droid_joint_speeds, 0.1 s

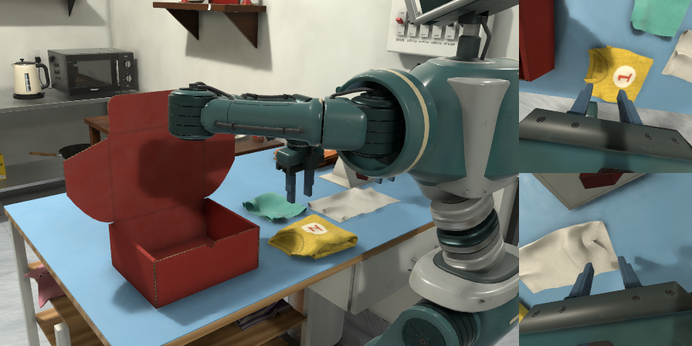R joints 77 70 -96 109 -99 73 -132, 405 -336 64, 1 3 -100, -13 -99 -3, 44. L joints 90 45 -98 132 83 -80 88, 323 118 144, 4 -8 -100, 0 -100 8, 44. Torso joints 409. Base. Camera -428 869 570, 72 -60 -33, -63 -78 3

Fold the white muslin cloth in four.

[0.00, 0.01, 0.01, -0.01, 0.00, 0.02, -0.39, 0.60, 0.00, 0.00, 0.00, 0.00, 0.00, 0.00, 0.00, 0.60, 0.000, 0.000, 0.000, 0.00]
